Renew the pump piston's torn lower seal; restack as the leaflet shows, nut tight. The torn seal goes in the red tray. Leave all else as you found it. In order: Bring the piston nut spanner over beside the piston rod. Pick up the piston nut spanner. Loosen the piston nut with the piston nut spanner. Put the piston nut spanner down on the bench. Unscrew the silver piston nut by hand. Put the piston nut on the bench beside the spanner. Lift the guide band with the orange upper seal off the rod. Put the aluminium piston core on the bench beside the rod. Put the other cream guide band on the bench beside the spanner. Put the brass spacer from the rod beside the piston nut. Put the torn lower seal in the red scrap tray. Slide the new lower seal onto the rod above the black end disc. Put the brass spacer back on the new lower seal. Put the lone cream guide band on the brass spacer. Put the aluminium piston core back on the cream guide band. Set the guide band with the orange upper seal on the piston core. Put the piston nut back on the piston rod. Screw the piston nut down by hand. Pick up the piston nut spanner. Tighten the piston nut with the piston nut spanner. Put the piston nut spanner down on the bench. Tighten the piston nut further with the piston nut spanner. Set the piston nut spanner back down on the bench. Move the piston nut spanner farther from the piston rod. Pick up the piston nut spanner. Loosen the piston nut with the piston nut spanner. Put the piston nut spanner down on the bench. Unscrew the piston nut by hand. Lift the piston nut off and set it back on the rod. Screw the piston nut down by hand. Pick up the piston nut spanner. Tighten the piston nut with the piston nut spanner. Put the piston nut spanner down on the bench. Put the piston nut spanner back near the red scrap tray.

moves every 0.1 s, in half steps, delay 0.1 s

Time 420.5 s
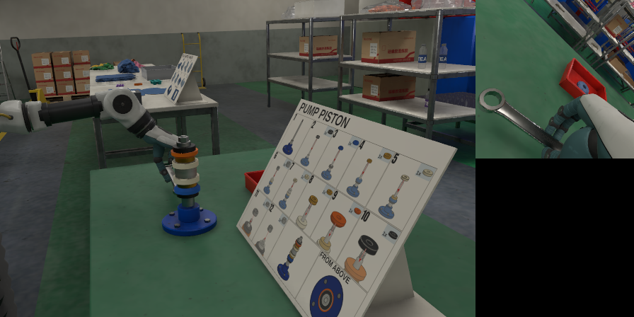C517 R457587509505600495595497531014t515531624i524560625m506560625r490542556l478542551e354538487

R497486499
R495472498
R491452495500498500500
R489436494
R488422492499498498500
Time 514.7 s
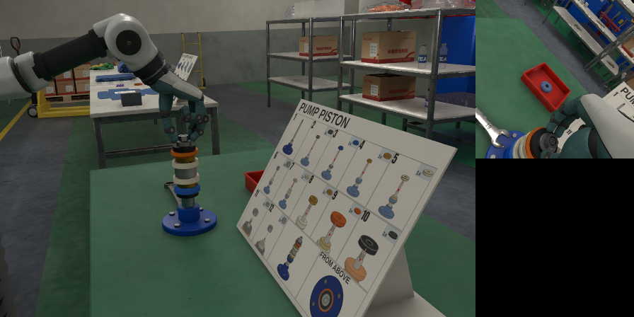C517 R470551469500600499580501561022t515528625i524565625m507565626r490540565l479539559e374518454

R496494501502436499500t500508498i499497499m499496498r500500499l500500499
R495494504502470499500t501514495i499494498m499493496r500500497l500500497
R494496502500512500500t500512496i499496498m500495497
R496496500500554500500t500514496i499495499m500494498r500500497l501500497
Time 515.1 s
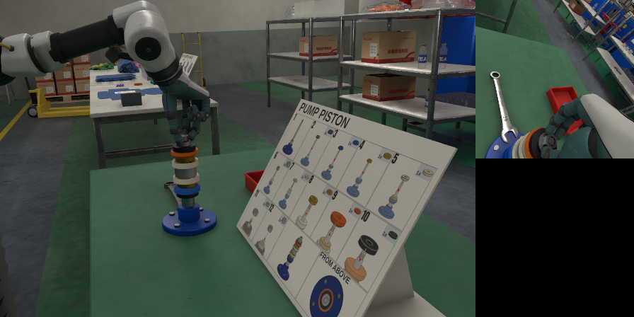C517 R470551469500600500549500587015t516531624i523561625m506562625r490540565l479539559e382507457

R496494501499578498500t501518495i499494499m500491497r500500497
R496494501499592498500t502520494i499492498m499489496l501501498
R497496503500598500500t503517494r500500497l500500498
R499496503500606500500t503509497i499497498m500493497l500500498
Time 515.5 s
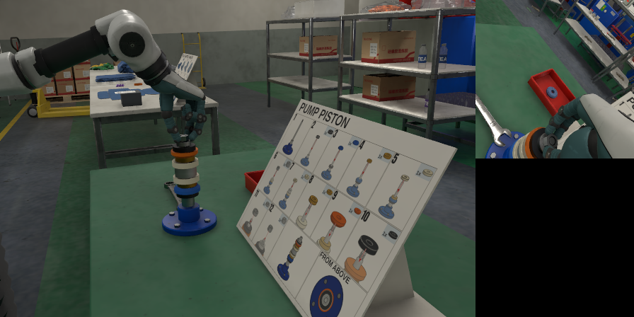C517 R470551469500600500581500558014t514533624i524561625m506563626r491540561l479540555e373518454

R499496503500612500500t503506498i499498499m501495498r499500497l500500498
R499494503498622501500r499501498l500501498
R496494501498626501500t502509498m500494498
R496494501498624501500t502511497i499496499m499493497r500501499l500501499
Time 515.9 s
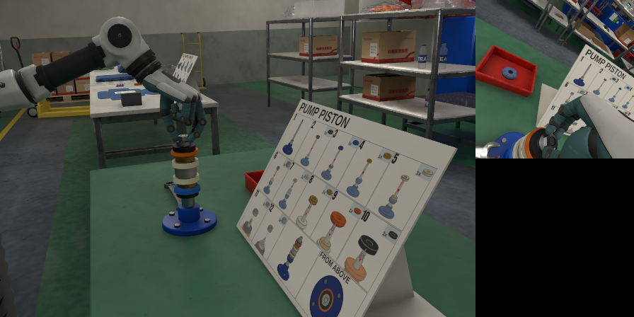C517 R470551469500600501599500487015t514532624i523561625m507563626r490540558l479540553e369526464

R496496501498620501500r500501499l500501499
R496494501498612501500r500501499
R496494501498578501500r500501499
Ri500497499r500501499l500500499
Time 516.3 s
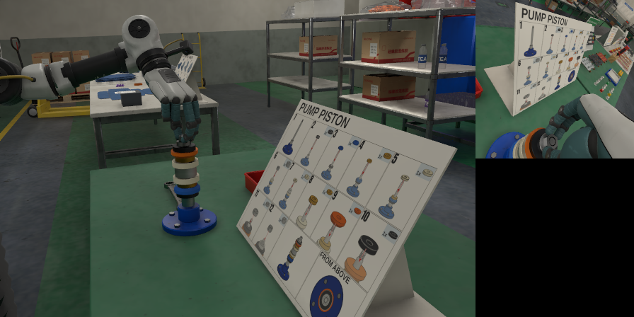C517 R470551469501600501554500416015t514532624i523561625m506563626r490542557l478542552e378518484

hold
Rt503510497r500501499
hold
hold
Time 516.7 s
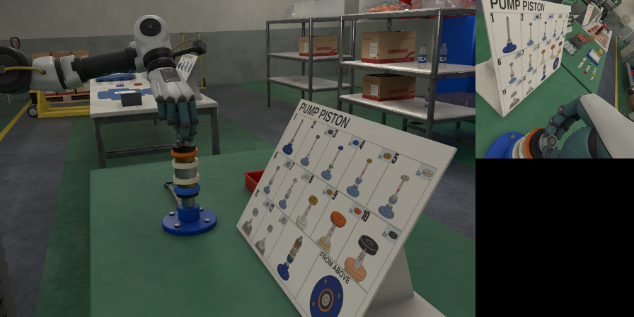C517 R470551469500600500547500412014t515532624i524561625m506563626r490543556l478542551e378517484

hold
R497496503500492500500t501505499i500498500m500497499
R496496501500476500500t500499500i500501500m500501500
R498496501500438500500t500497500i500502500m500502500
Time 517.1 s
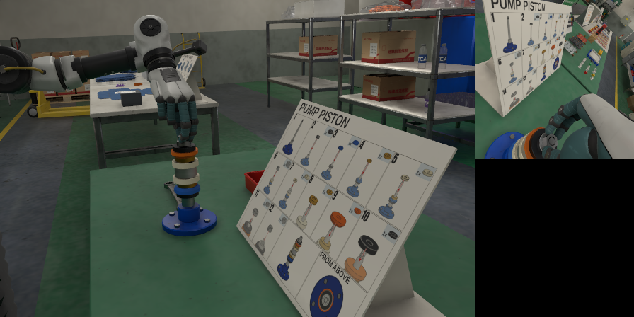C517 R470551469500600500550500413015t515532624i524561625m506563626r490543556l478542551e377518484

R497496499500402500500t500496500i500504500m500504500
R496498500500380500500
R496496500500374500500t500498500
R496496501502376499500i500501500r500499502l500499501
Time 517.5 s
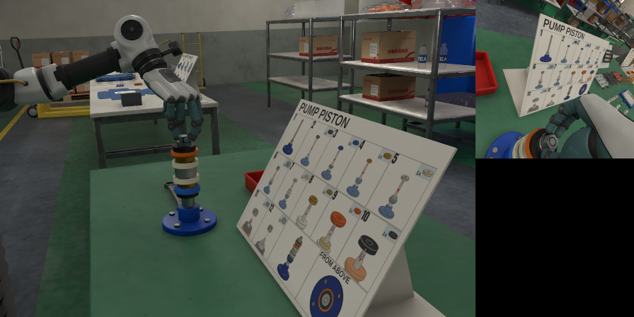C517 R470551469500600500587500451022t515528624i524565625m506567626r490543556l478542551e371525473

R498496501502378499500t500499500i500501500r500498504l500499504
R496496501503386501500r500497504l501498506
R499494503503392501500r500499505l501500504
R499494503502400499500t500505500i500495500m501494499r500500507l501499505
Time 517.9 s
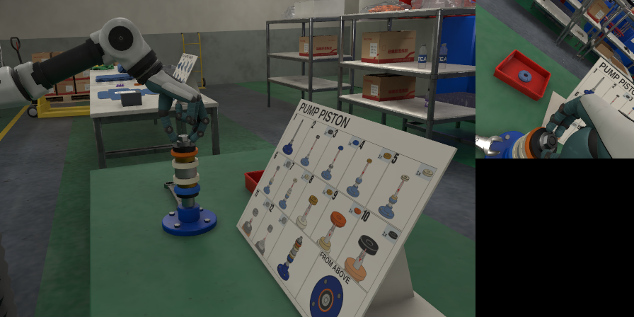C517 R470551469500600499596501529024t515527624i524566625m506567626r490541559l478540554e370523457

R498496501502412499500
R496496500502420499500m500495500
R496494501502434499500t501507498i499498499m500498499r499500500
R494494502500466500500t501514495i498495498m499495497r500500497l500500497
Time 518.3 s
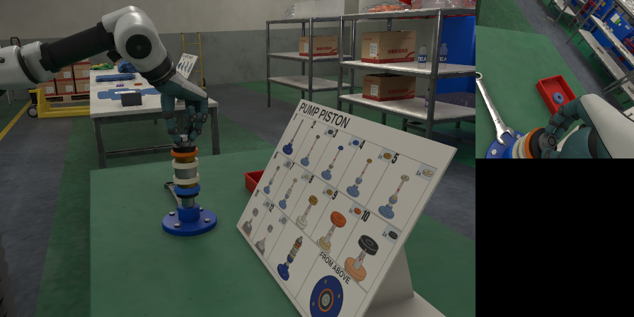C517 R470551469500600500562500579017t515530625i524562625m506563625r490540566l479539559e379512455

R494494502500506500500t501515494i498493497m500494496l501500497
R494496502500550500500t500515495i499494498r500500497
R496494501500578500500t501517495i499493498m500492497r500500497l501501498
R496494501499590498500t502518494m499491496l500500498
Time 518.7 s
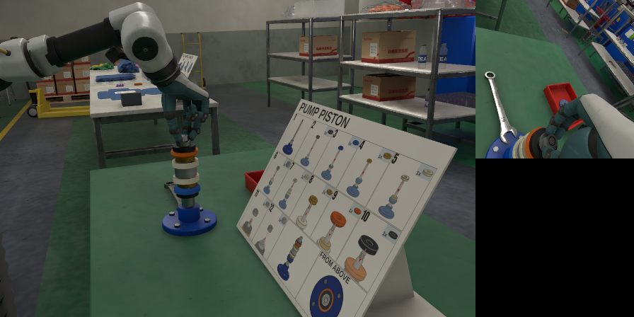C517 R470551469500600500565500576014t514532623i523561625m506563624r490540562l479539556e376515454

R497494503499598498500i499492497m499490495r500500497l500500498
R497496503500604500500t506519493m499489495r500500497l500500498
R497494503500614500500t506522492i499489497m500487495l500501498
R497494503498620501500t507522492r500501498l500501498
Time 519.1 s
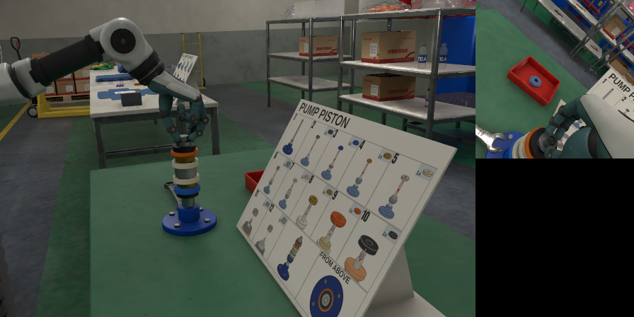C517 R470551469500600500596500529013t512533623i523560624m506563624r490540559l479540554e370523456

R498494505498626501500i498489496m500495498l500501498
R500494504498626501500t507518494i497492497m500496499r500501498
R500494504498622501500t507514496i498494498m500498500l500501499
R500494504498612501500t506510497i499495498m500499500
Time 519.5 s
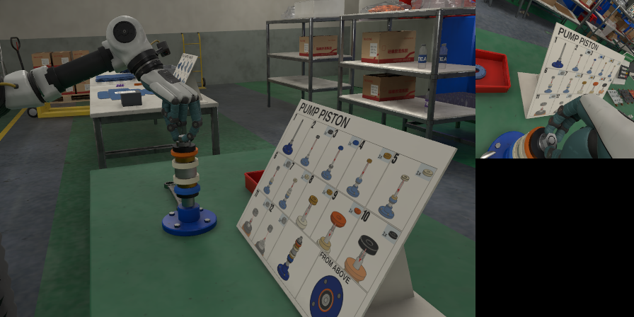C517 R470551469500600501586501450010t512534623i524560625m506558623r490541557l478541552e371525473

R499494503498572501500t502505499i500498500
R499494503498520501500t499500500i501500500m500500499r500500501l500499501
R499496503498458501500t499498500i500502500m500502500
R498496501500410500500t500496500i500505500m500504500
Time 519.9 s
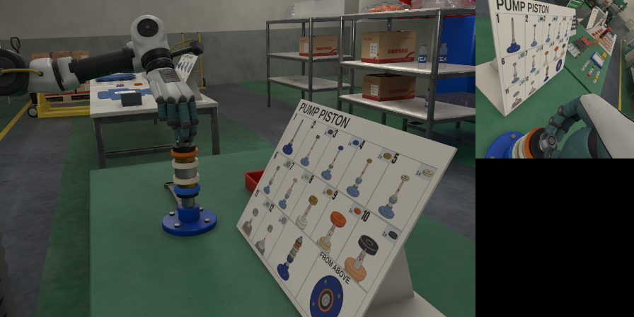C517 R470551469500600500552500415013t512532624i524561625m506559624r490541557l478541551e377518483

R498496501501382502500
R496496501500374500500i500502500m500502500
R496496501500376500500
R496496501500380500500t501499500m500501500r500500502l501500502
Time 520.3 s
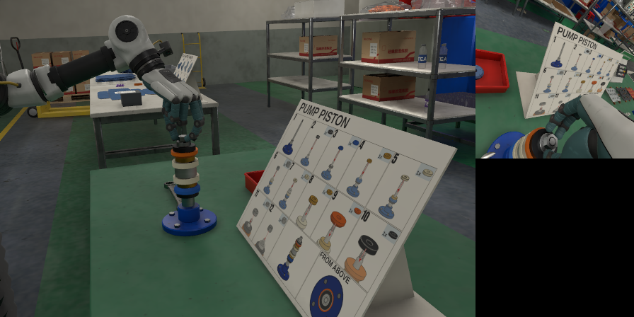C517 R470551469500600500594500467020t512529624i524566625m506563624r491541557l478541552e370526469

R498494501500386500500i500501500m500502501r500499502l501499502
R498494501502390499500t502499500r500498503l501499504
R498496501503398501500t502505500i499495500m501498501r499499507l500499506
R498496501503410501500t502505500i499495500
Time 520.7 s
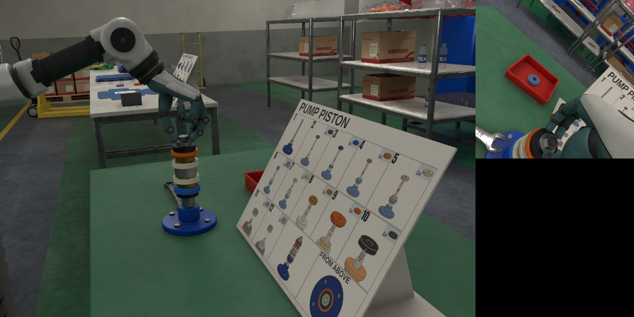C517 R470551469500600499591500542022t513528624i524566625m506565624r491540560l479540554e371522455

R498496501503420501500m500497500r500501504
R498494501502428499500t501506498i500499499r500501501
R496494501502460499500t501516495i499495498m499494497r500501498l501500498
R495494504500498500500t501521493i499492497m500491496r500500497
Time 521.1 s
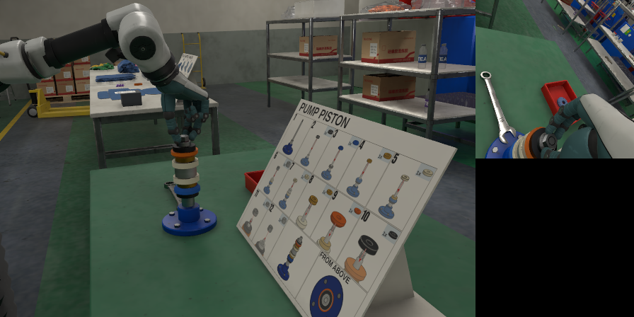C517 R470551469500600500554500584017t516530624i523561625m506563625r490540566l478539559e381509456

R494496502498542501500t502524491i498491497m500490495r500500497l501500497
R494496502498572501500t503524491r500500497
R494496502500590500500t503525491i498490497m499488495r500500497l501500498
R497496503499598498500t504523492r500500497l500500498
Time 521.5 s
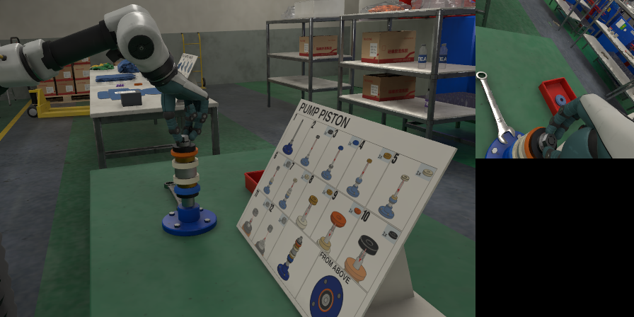C517 R470551469500600500568501573014t514532624i523560624m506563625r490540562l479539556e377514454

R497496503499604498500t504521492i499490497r500500497l500500498
R497496503498612501500t505519493i499492497m500489495l500500498
R497496503500620500500t504516494i499493497m500491496r500501497l500501498
R497496503498624501500t504514495i499494498l500501498
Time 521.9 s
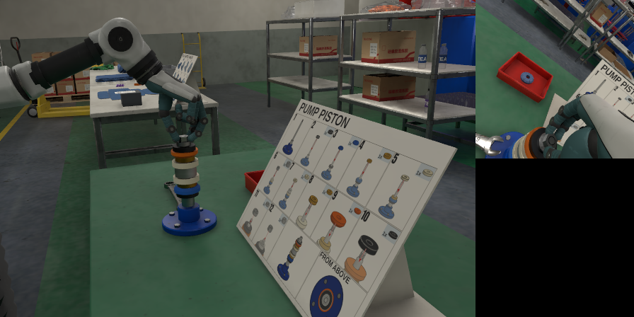C517 R470551469500600501599500514014t513532624i523560625m506563625r490540559l479539554e369525458

R497496503498626501500t504514496i499495498m500492496
R499494503498624501500t504516495i499494498m500491496r500501499l500501499
R499494503498618501500t504517495i499493498m500490496
R497494503496590501500
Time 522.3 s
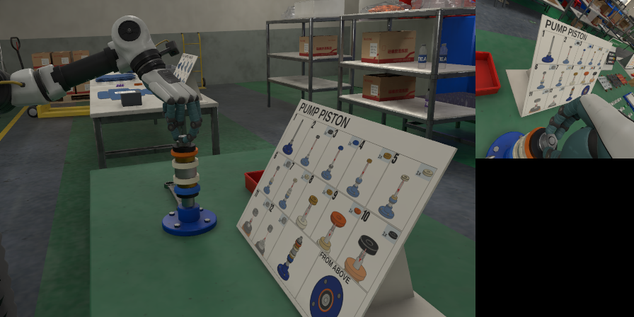C517 R470551469500600501578500437015t514532624i523560624m506563625r490541557l478541552e373524476

R497494503496546501500t504518494r499501499l500501499
R497494503498514501500
Rt504516495i499494498
Rt505515495r500501500
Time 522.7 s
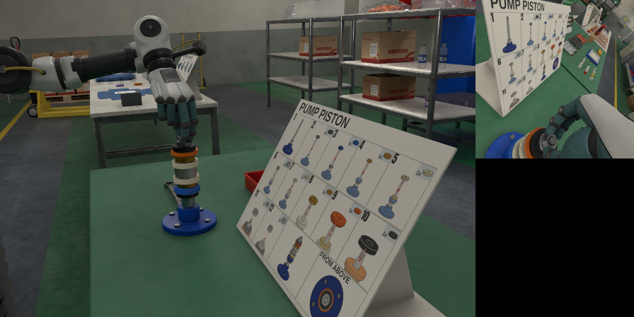C517 R470551469500600500547499412014t514532624i523560625m506563625r490542556l478542551e378517485

Rm500491496
R498494501501496502500t502509498i500497499m500494498
R498494501501486502500t500502500i500499500m500499500r500499500
R498494501500464500500t499498500i500502500m500502500
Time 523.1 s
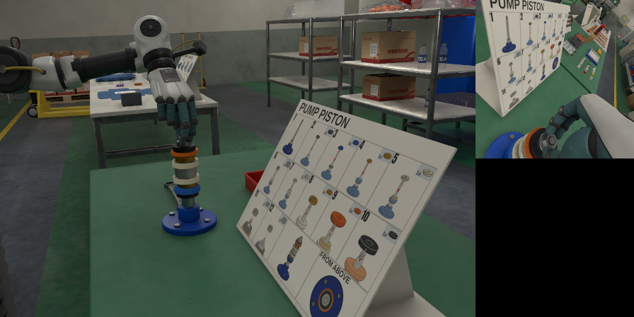C517 R470551469500600500547500412015t514532624i523560625m506563626r490543556l478542551e378517485

R498496501502428499500t499497500i500504500m500504500
R496498500502396499500
R495496498500380500500t500498500r500500501l500499501
R496496500500376500500t501498500i500502500r500499502l501497503
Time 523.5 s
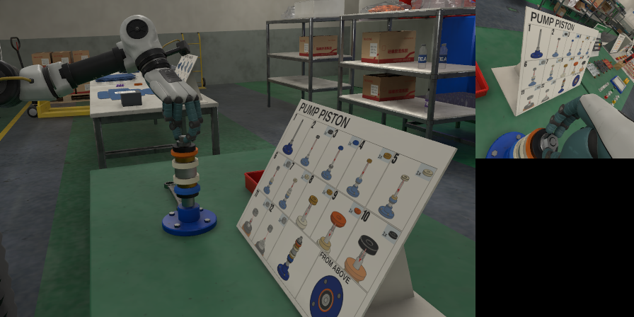C517 R470551469500600500579500439021t514529624i524564625m506567626r490542556l478542550e373524476

R498496501500376500500r500499506l500499504
R499496503502380499500t501499500i500502500r500499504l501499503
R497496503502386499500l501499505
R496494501502392499500t501504500i500498500m500496499r500499505l501499505
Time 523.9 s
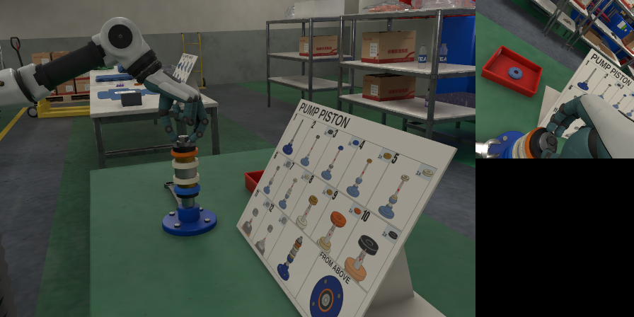C517 R470551469500600499599500516024t514527624i524566625m506567626r490541561l478540554e370525459

R496494501502404499500t500505500i500497500m500494499
R497494499503414501500i500497500m500495500r500500504
R497496499501424502500t500499500i500496500
R496496501500442500500t500506498i500499500m500498499
